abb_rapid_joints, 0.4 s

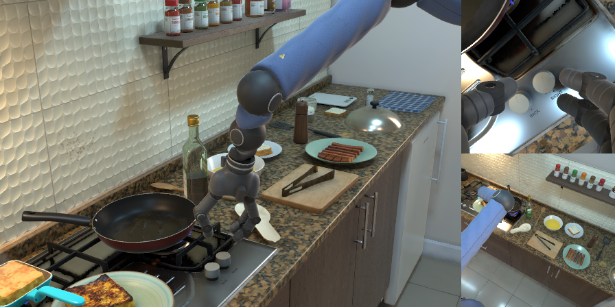R joints 108 16 -127 87 -59 2 -57, 926 -92 1004, 27 -10 -96, -77 -61 -15, 44, tips 0 -34 176, 15 32 179, -15 33 178. Torso joints 792. Base. Camera 491 946 1620, 35 -87 -36, -93 -37 -1
MoveAbsJ [108.3,15.9,-127.5,87.0,-58.6,2.3,-56.7], vmax, fine, tool0;
g_MoveTo 44.0;
Set_thumb [0.0,-34.0,176.2];
Set_index [15.2,32.3,178.6];
Set_middle [-15.2,32.8,178.0];
Set_torso [792.4];
Set_base [0.0,0.0,0.0];

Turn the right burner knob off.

MoveAbsJ [103.1,17.3,-125.2,86.0,-58.0,-2.3,-61.5], vmax, fine, tool0;
g_MoveTo 43.9;
Set_thumb [0.0,-34.1,176.2];
Set_index [15.2,32.2,178.6];
Set_middle [-15.2,32.7,178.8];
